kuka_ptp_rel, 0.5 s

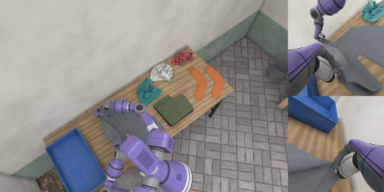R joints 93 52 -69 60 86 -49 -25, 648 -381 107, 3 -9 -100, 91 43 -1, 0, tips 17 45 122, 20 60 126, 4 57 125, -12 51 122. L joints 87 8 -64 124 46 -97 42, 365 -125 218, 0 0 -100, -62 78 0, 0, tips 16 -45 122, 21 -57 126, 5 -52 123, -12 -50 122. Torso joints 426. Base. Camera 10 185 1983, 14 -41 -90, -97 -23 -5

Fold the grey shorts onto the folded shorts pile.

R: PTP_REL {A1 -0.11, A2 0.30, A3 0.07, A4 0.29, A5 0.14, A6 0.07, A7 -0.05}
L: PTP_REL {A1 0.06, A2 -0.30, A3 -0.13, A4 0.02, A5 -0.16, A6 -0.24, A7 0.20}
SET_base({forward -9.3, left -12.2, turn_left 0.00})
